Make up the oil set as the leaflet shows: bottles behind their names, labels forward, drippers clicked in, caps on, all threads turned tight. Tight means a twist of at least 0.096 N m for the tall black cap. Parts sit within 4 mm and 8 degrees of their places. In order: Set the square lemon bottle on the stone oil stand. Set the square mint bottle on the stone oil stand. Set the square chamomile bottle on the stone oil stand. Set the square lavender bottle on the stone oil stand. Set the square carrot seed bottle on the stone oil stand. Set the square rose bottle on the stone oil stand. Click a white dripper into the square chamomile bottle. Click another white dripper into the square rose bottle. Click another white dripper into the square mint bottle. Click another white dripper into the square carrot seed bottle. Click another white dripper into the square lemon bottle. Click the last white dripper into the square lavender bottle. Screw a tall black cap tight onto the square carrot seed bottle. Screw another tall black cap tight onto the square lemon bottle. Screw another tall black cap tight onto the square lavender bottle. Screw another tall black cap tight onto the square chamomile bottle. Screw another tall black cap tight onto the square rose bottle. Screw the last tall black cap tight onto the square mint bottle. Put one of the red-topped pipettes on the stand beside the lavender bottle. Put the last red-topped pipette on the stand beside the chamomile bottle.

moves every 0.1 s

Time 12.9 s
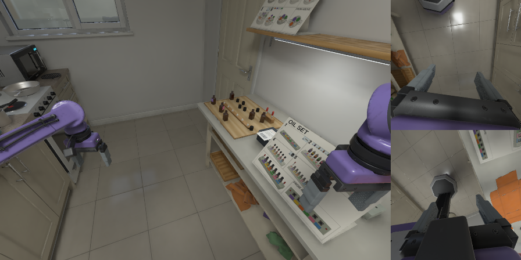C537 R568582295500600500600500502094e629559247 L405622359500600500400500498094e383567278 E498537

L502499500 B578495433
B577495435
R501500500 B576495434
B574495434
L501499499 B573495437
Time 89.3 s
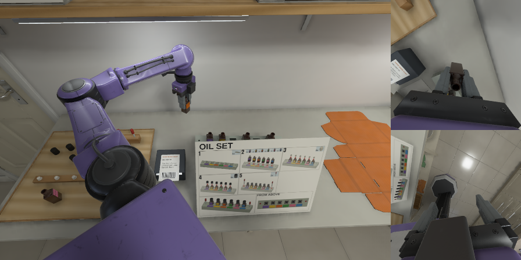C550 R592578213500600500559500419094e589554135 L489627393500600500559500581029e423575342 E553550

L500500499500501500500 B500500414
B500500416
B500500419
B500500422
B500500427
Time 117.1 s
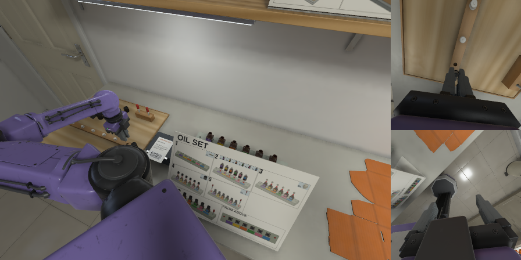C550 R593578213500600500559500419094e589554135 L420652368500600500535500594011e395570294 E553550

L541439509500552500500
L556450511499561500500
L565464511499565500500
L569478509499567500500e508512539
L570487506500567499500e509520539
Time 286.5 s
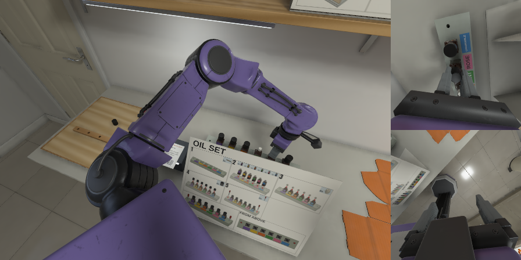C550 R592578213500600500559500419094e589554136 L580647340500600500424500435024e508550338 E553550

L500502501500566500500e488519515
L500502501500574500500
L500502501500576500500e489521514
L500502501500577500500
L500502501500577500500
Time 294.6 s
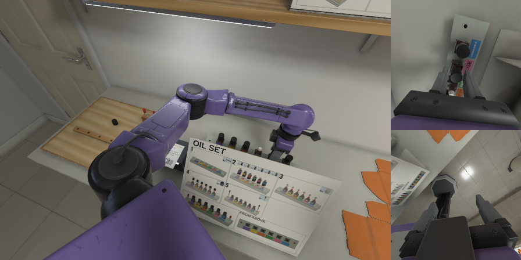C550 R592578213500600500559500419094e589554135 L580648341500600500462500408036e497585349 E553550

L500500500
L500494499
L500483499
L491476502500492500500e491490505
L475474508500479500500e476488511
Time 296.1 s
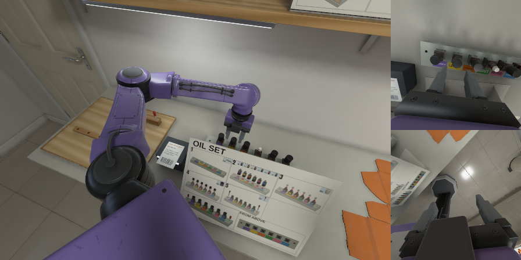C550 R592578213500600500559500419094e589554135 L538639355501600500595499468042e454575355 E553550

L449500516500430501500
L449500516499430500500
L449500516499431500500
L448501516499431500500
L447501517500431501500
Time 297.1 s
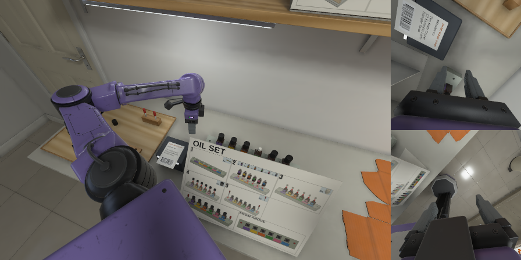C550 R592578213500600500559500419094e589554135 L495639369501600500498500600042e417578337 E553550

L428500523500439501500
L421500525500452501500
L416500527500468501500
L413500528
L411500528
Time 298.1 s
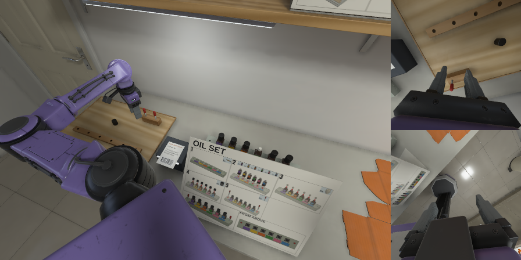C550 R592578213500600500559500419094e589554135 L428638391501600500438500578042e400582312 E553550

L413510528
L416519527
L429531523
L446541517
L467542512
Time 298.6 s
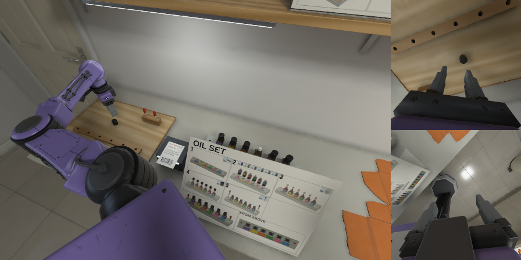C550 R592578213500600500559500419094e589554135 L397647401501600499437501578042e403586318 E553550

L483536507e508512511
L494525504
L499514502
hold
hold
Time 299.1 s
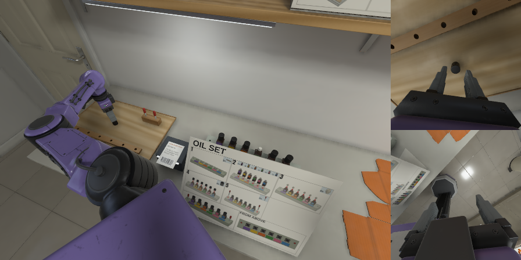C550 R592578213500600500559500419094e589554135 L393657403500600500438500578042e405589321 E553550

L500500500500500500500
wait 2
L501506500
L501512500
L501519500
L501522500
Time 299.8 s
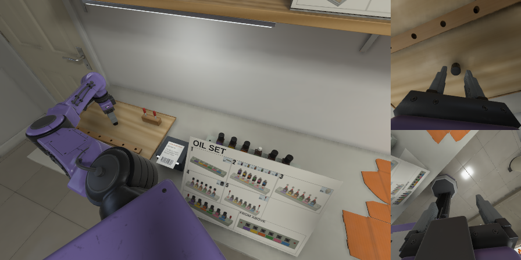C550 R592578213500600500559500419094e589554135 L393660403500600500438500578042e406589321 E553550

L500520500
L500516500
L500509500
hold
hold
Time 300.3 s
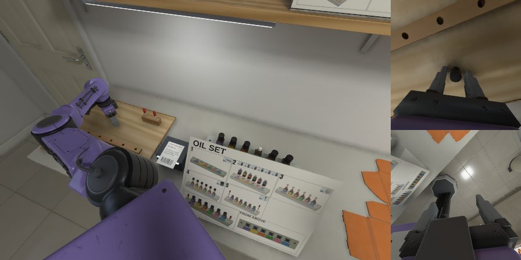C550 R592578213500600500559500419094e589554135 L393666403500600500438500578042e407591322 E553550

hold
L500500500500500500472
hold
hold
hold
L500498500
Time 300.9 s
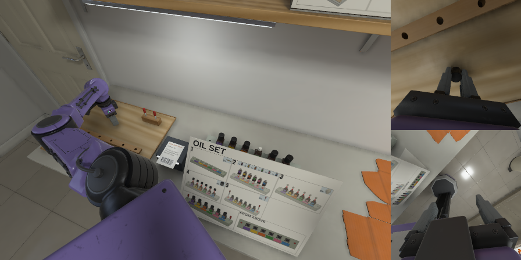C550 R592578213500600500559500419094e589554135 L393666403500600500438500578024e407591322 E553550

L501489500
L502476499500501500500
L507458498500507500500e492492489
L514442495500515500500e489488484
L528434490500524500500e488490483
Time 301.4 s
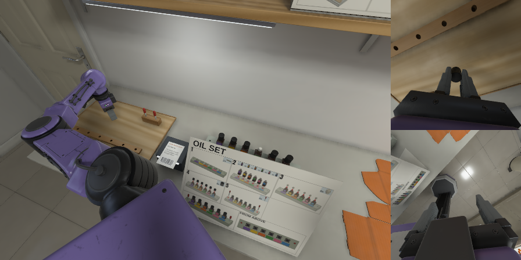C550 R592578213500600500559500419094e589554135 L396653402500600501445499584024e405589319 E553550

L543434485500531500500
L559445481499536500500
L571458477499539500500
L580475474499542500500
L584487472499544500500e499500498
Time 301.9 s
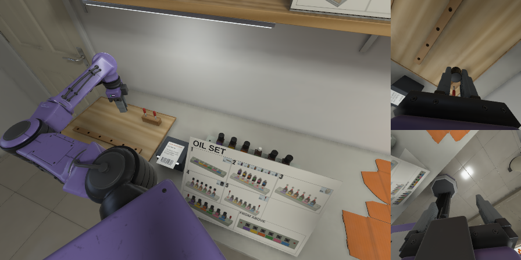C550 R592578213500600500559500419094e589554135 L421634394500600501493499600024e400585313 E553550

L587495472499545500500e502502504
L588498472499545500500e505504510
L588500472499544500500
L588500472499543499500
L588500471499540499500
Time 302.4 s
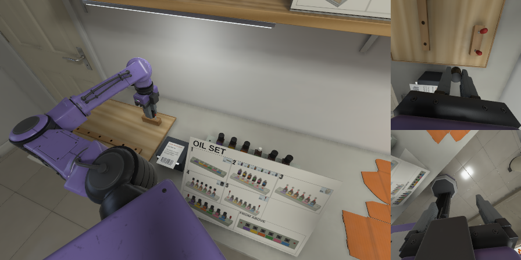C550 R592578213500600500559500419094e589554135 L455633383499600501551500586024e402585316 E553550

L589500471499537499500
L589500471499530499500
L589500471500523499500
L589501471500514499500
L589501471
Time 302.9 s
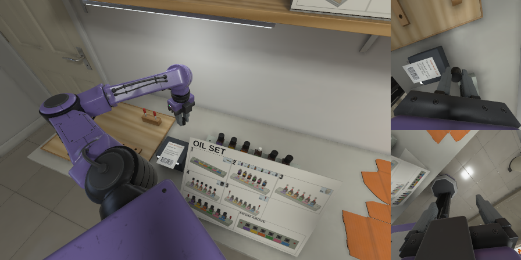C550 R592578213500600500559500419094e589554135 L490633371499600501577500563024e413581333 E553550

L589501470
L589500471
L589500470
L589500471
L590500471
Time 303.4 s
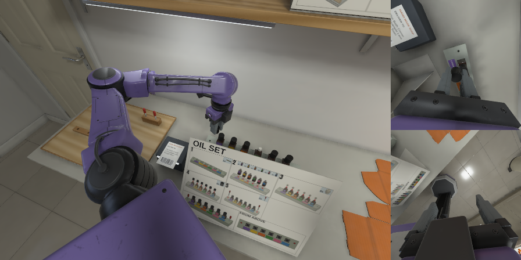C550 R592578213500600500559500419094e589554135 L525634360499600500578500562024e439573351 E553550

L589501471
L589502471500500499500e588488512
L586504472
L577509474
L564514478
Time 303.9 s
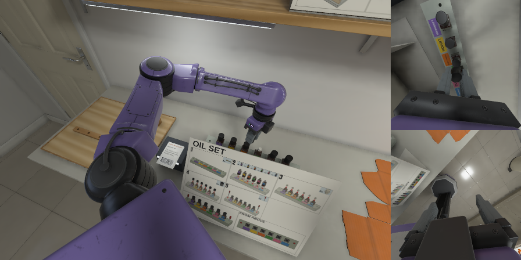C550 R592579213500600500559500419094e589554135 L558636349499600500578501562024e473568355 E553550

L543518486
L524519492
L510514498
L503508500
hold
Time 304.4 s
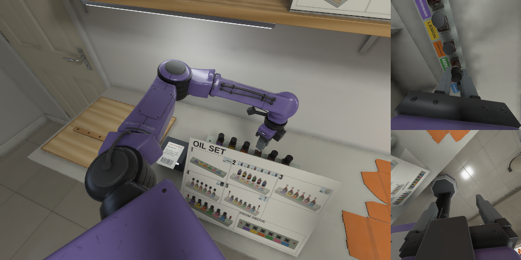C550 R592578213500600500559500419094e589554135 L567641346500600500578500562024e485569353 E553550

L500501500
hold
hold
L500505499500495500500
L500510499500488500500e501506500
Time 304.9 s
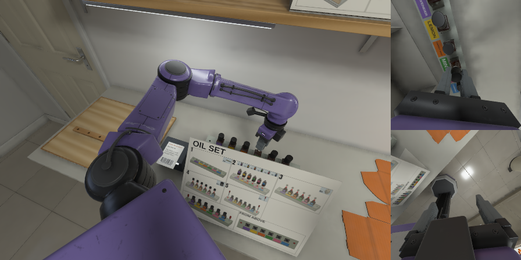C550 R592579213500600500559500419094e589554135 L567642346500600500577500564024e485569354 E553550

L500513500500472500500e504503499
L501512501500456500500e503500499
L500508501500442500500e502495499
L499505500500434500500e501492499
L499503499500431500500
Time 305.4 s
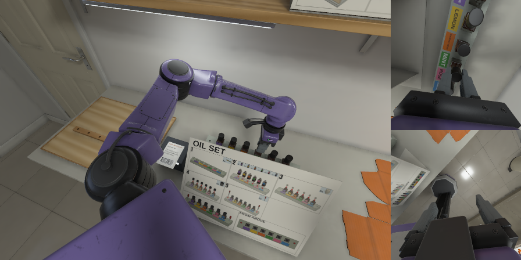C550 R592578213500600500559500419094e589554136 L567645346500600500520500598024e486569353 E553550

L499504498500431500500
L501503499500433500500e505488497
L502501500500436499500
L501500501500446499500
L499501501500458499500
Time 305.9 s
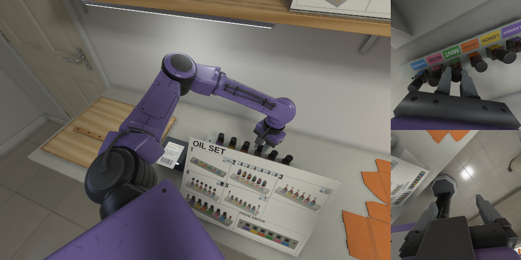C550 R592578213500600500559500419094e589554135 L567646346500600501438500578024e488564352 E553550

L499503500499474500500
L499505500500486500500
L500504500500495500500
hold
hold
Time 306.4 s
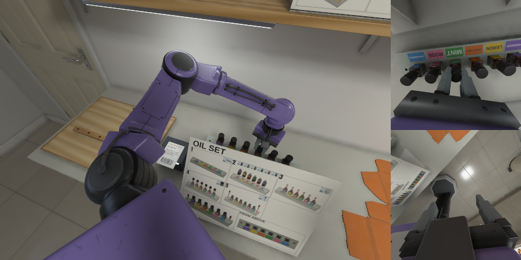C550 R592578213500600500559500419094e589554136 L567647346500600500425500566024e489562352 E553550

L500502500500524500500e497508502
L500502501500549500500
L500502501500569500500e495517504
L500502501500576500500
L500502501500578500500e494519504
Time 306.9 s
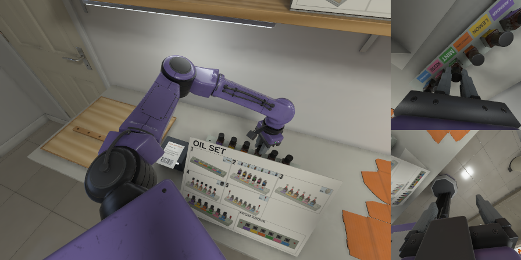C550 R592578213500600500559500419094e589554136 L567647346500600500486500599024e487566353 E553550

L500502501500579500500
L500502501500580500500
L500502501500580500500e495515502
L499502500501580500500
L500502500501579500500e496516502
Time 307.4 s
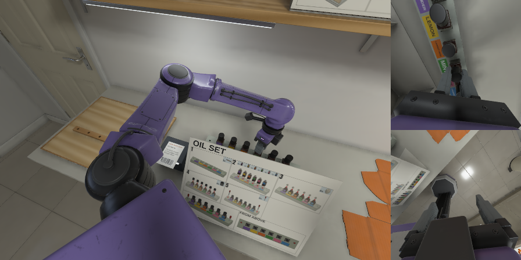C550 R592578213500600500559500419094e589554136 L567647346500600500582500558024e486572354 E553550

L500502501500580500500
L500502501500580500500
Re500500500 L500502501500580500500e497514501
L500502501500579500500
L500502501500579500500e498516500
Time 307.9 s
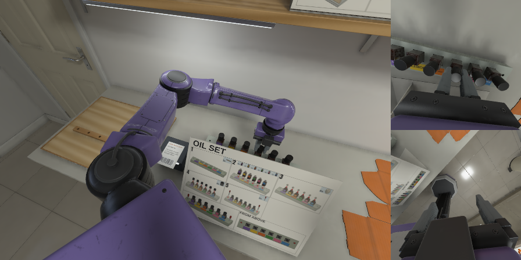C550 R592578213500600500559500419094e589554136 L567648346500600500589500455024e485577354 E553550

L500502501500579500500
L500502501500580499500
L500502501500580499500e496513500
L500502501500580500500
L500502501500576500500
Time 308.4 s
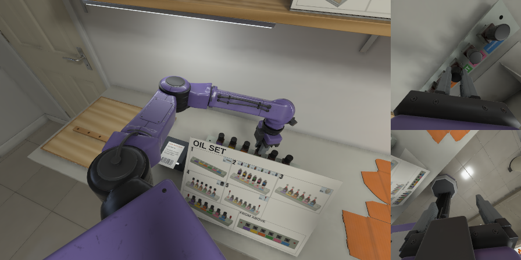C550 R592578213500600500559500419094e589554136 L567648346500600500501500400024e484581354 E553550

L500502500500555500500e500511499
L500502500500528500510
L500501500500488500500
L500501500500456500500
L500501500500433500500e500489501
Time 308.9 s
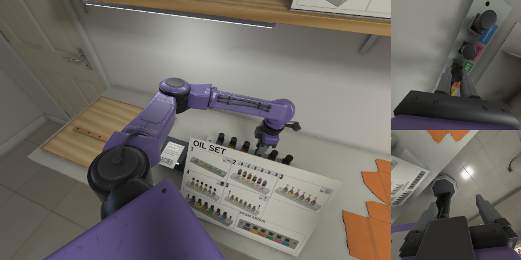C550 R592578213500600500559500419094e589554135 L567648346500600500494500400033e484583354 E553550

L500501500500424500500
L500500501500420500500e502491500
L500499501500420500500
L500499500500419500500e502491500
L500499500500419500500
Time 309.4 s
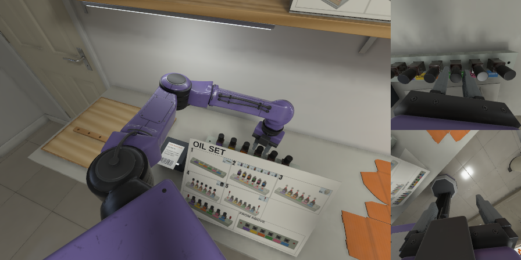C550 R592579213500600500559500419094e589555135 L567649346500600500586500449034e485579354 E553550

L500500500500419500500
L500499500500420500500e501489500
L500500500500420500500
L499500500500420500500
L500500500500419500500e503488499
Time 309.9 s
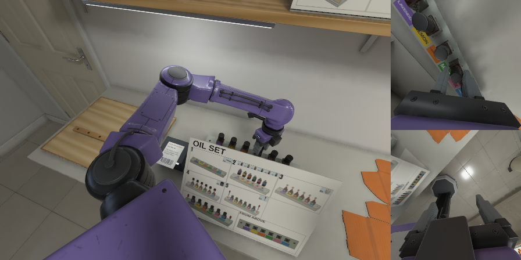C550 R592578213500600500559500419094e589554135 L567648346500600500584499555034e485573354 E553550

L500500500500419500500
L500500500500419500500
L500500500500420500500e503487498
L500499500500420500500
L500499500499420500500
